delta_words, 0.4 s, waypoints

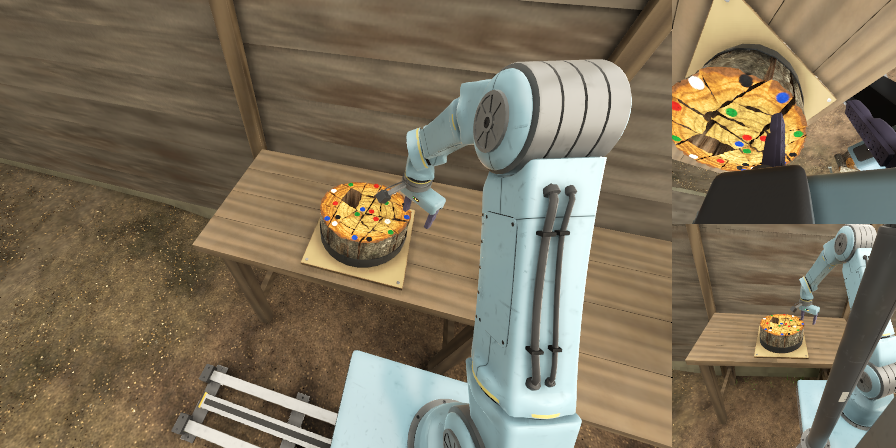R 190 559 493, 0 100 0, 62 0 -78, 62. Base. Camera 733, 0 79 62, 100 0 0

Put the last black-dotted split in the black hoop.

R right 105 near 45 cw 36 B500500500
